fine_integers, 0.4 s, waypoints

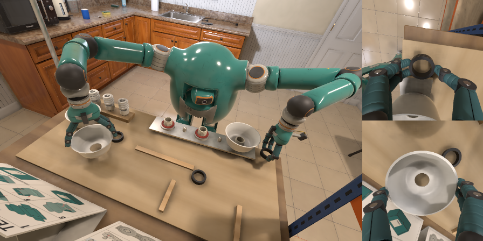R 537 -313 983, 1 1 -100, -67 74 0, 126, tips 0 -78 144, 12 74 146, -12 74 146. L 343 336 938, -1 0 -100, 100 1 -1, 45, tips 0 31 145, 12 -31 146, -12 -31 146. Base. Camera 878 64 1462, -74 -14 -65, -26 96 9
53734,-31324,98267,-11339,29224,52,12610,0,-7802,14408,1151,7434,14563,-1152,7397,14600,34258,33581,93829,-22092,-22222,189,4510,0,3113,14495,1151,-3132,14642,-1152,-3084,14619,0,0,0

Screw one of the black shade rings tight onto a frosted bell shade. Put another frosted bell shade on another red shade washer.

45571,-17467,101346,-11692,29168,76,12006,0,-5211,15182,1151,5382,15135,-1151,5440,15168,34172,33561,93823,-22098,-22213,203,3052,0,1024,13899,1152,-1364,14241,-1152,-1514,14236,-9,3,1
